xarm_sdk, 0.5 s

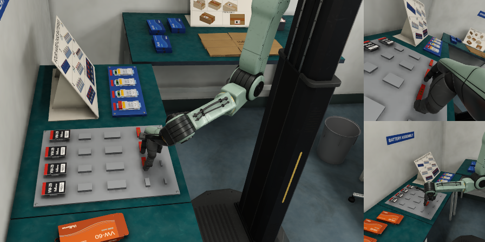R 463 101 37, 26 -1 -97, -2 -100 0, 41, tips 20 15 149, 20 97 150, 8 52 90, -13 48 80. Base. Camera 628 1054 911, -23 -77 -59, -97 21 9
arm.set_servo_cartesian([462.7, 100.6, 36.7, 179.9, -15.0, -0.9])
arm.set_gripper_position(301)
arm.move_thumb(19.7, 14.9, 148.7)
arm.move_index(19.6, 97.2, 149.8)
arm.move_middle(8.2, 52.3, 89.6)
arm.move_ring(-13.3, 48.5, 79.7)
base.move(0.0, 0.0, 0.0)

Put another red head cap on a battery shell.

arm.set_servo_cartesian([463.1, 100.0, 21.0, 180.2, -14.8, -0.9])
arm.set_gripper_position(299)
arm.move_thumb(19.7, 15.8, 148.7)
arm.move_index(19.6, 96.2, 149.8)
arm.move_middle(8.2, 52.3, 89.7)
arm.move_ring(-13.2, 48.5, 79.8)
